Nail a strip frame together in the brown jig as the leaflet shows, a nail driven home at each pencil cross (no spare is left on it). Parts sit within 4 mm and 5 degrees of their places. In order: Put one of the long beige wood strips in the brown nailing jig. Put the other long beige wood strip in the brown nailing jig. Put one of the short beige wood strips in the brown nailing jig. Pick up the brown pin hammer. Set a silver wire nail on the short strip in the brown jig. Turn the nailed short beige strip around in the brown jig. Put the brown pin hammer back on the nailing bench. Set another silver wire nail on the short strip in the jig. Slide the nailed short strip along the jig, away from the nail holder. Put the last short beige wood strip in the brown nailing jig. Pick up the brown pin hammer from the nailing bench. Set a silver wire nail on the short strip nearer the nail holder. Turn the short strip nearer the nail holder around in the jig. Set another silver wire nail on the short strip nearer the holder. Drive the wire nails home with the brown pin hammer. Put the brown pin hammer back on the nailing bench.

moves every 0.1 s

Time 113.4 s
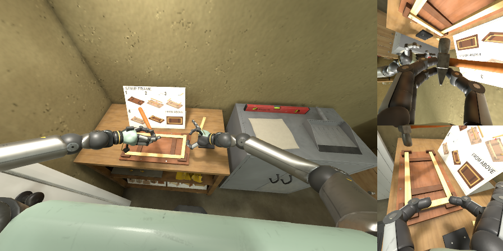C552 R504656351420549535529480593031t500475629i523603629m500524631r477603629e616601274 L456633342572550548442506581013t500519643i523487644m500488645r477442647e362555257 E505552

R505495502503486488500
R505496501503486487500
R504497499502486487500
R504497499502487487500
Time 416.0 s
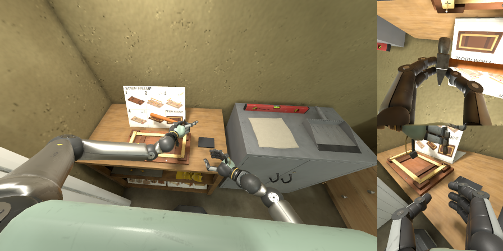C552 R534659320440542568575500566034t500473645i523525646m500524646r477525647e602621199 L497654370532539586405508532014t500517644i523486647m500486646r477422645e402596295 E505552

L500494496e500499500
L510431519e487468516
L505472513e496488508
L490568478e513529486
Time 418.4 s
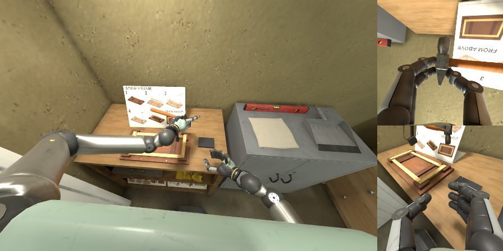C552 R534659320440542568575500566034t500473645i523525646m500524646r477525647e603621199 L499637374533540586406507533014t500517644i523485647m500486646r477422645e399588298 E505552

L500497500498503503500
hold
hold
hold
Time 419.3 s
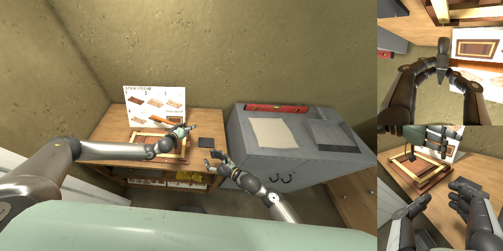C552 R534659320440542568575500566034t500473645i523525646m500524646r477525647e602621199 L496659368534543584407506535014t500517644i523485647m500486646r477422645e401596295 E505552

L503469507
L512430525e488467516
L506470514e497486508
L491561478e511526489
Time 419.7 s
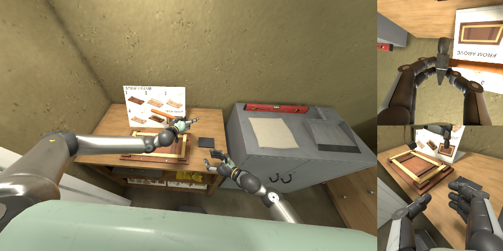C552 R534660320440542568575500566034t500473645i523525646m500524646r477525647e602621199 L498645373534542584407506535014t500517644i523486647m500486646r477422645e399590297 E505552

L488574469e513533485
L500488498e499496502
L511432520e488467515
L509456519e494481510
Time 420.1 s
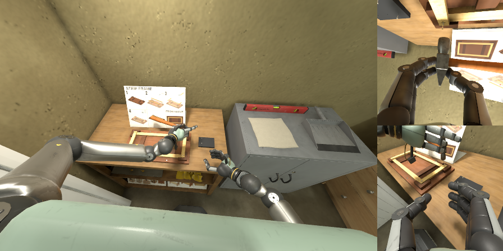C552 R534659320440542568575499566034t500473645i523525646m500524646r477525647e603621200 L498647372534542584407506535014t500517644i523485647m500486646r477422645e400591298 E505552

L494544486e508519492
L487584467e515537483
L496506492e502504498
L509439516e488470513
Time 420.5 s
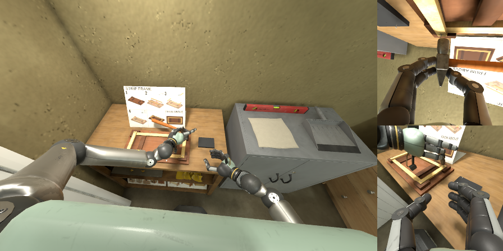C552 R534659320440542568575499566034t500473645i523525646m500524646r477525647e603621200 L496658368534542584407505535014t500518644i523486646m500486646r477422645e401595296 E505552

L510446523e492476512
L497527493e505511496
L487587468e516538483
L494527484e506513494
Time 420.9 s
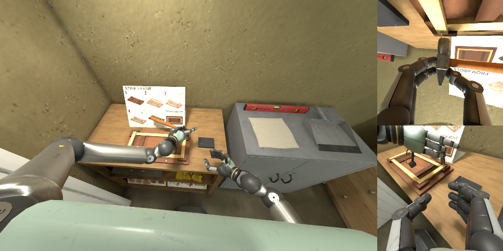C552 R534659320440542568575500566034t500473645i523525646m500524646r477525647e602621199 L496659368534540585406507535014t500518644i523485646m500486646r477422645e402596294 E505552

L507449510e489474511
L511437525e490472514
L500506501e502503500
L488583470e516536484
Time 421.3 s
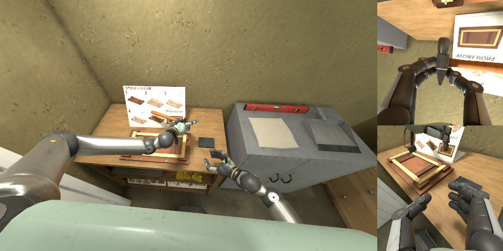C552 R534659320440542568575500566034t500473645i523525646m500524646r477525647e602621199 L498649371534543584407505535014t500518644i523486646m500486646r477422645e399591297 E505552

L492545479e509521491
L504460507e492480508
L511432525e488468515
L504486509e499494504
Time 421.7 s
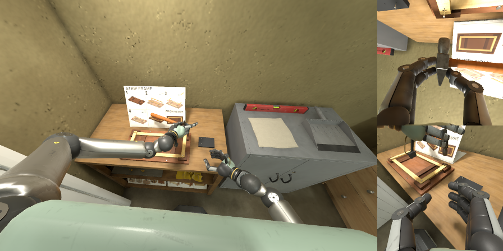C552 R534659320440542568575499566034t500473645i523525646m500524646r477525647e603621200 L498644373534542584407505535014t500518644i523486646m500486646r477422645e400589299 E505552

L489575474e514533486
L489561473
L502470503
L512431523e488467515
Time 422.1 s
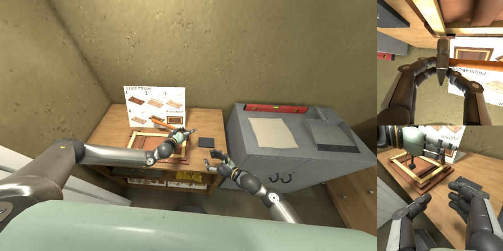C552 R534659320440542568575499566034t500473645i523525646m500524646r477525647e603621201 L496656369534542584407505535014t500518644i523485646m500487646r477422645e401594297 E505552

L506470515e497486508
L492560480e511525490
L488575469e514534485
L499487498e499497501
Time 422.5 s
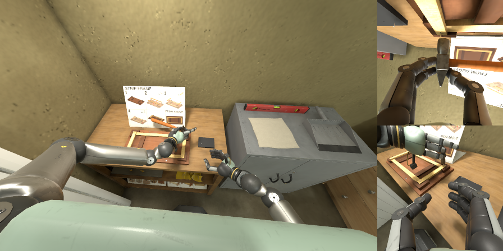C552 R534659320440542568575500566034t500473645i523525646m500524646r477525647e602621199 L496659368535539585407507535014t500518644i523486646m500487646r477422645e402596295 E505552

L510433519e487467514
L509457519e494481510
L494544486e508518493
L487584467e516538484
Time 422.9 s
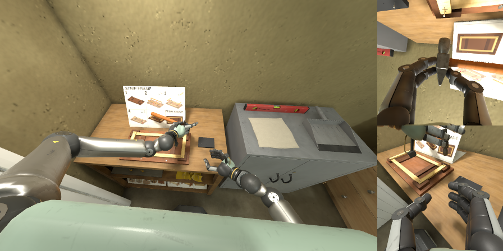C552 R534659320440542568575500566034t500473645i523525646m500524646r477525647e602621199 L497654369534543584407505535014t500518644i523486646m500486646r477422645e400592296 E505552

L497507492e502505497
L509441515e488471512
L510446523e492476512
L497525494e505510496
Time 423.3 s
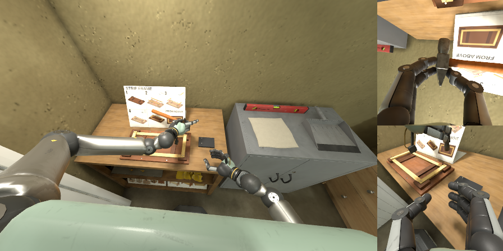C552 R534659320440542568575500566034t500473645i523525646m500524646r477525647e603621200 L499644373534542584407505535014t500518644i523486646m500486646r477422645e399588299 E505552

L487587468e517538483
L494524485e506512495
L506451510e489475511
L511439525e490472513
